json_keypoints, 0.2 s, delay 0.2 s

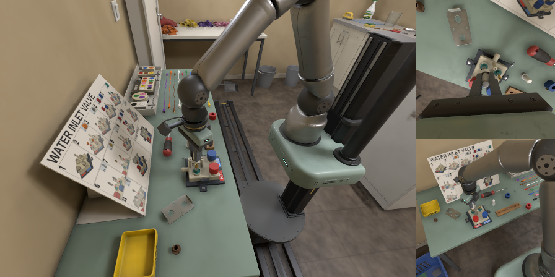R 489 141 933, 0 0 -100, 49 -87 0, 15. Base. Camera 515 555 1379, -11 -73 -67, -99 13 3
{"arm": {"points": [489.1, 141.1, 1053.1, 479.8, 156.3, 933.1, 497.3, 125.5, 933.1]}, "base": [0.0, 0.0, 0.000]}

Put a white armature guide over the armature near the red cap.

{"arm": {"points": [488.0, 144.7, 1044.2, 479.7, 158.3, 924.3, 495.2, 131.1, 924.2]}}
